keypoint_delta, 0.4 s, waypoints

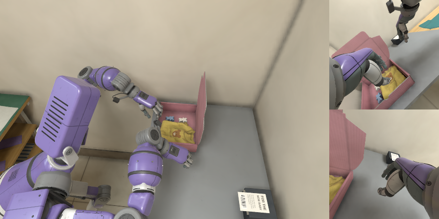R 77 850 485, 15 97 21, 94 -7 -34, 36, tips 15 22 124, 21 72 125, 4 72 125, -13 73 122. L -48 822 696, 27 96 -10, -90 28 34, 31, tips 15 -24 124, 21 -70 126, 4 -70 125, -13 -70 122. Base. Camera 1002, 1 74 67, 100 -1 0

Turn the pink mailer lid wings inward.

R506467500505495518512493511t500499500i500500500m500500500r500499500 L540469550500501503512497515t500500500i500500500m500500500r500499500 B500500500
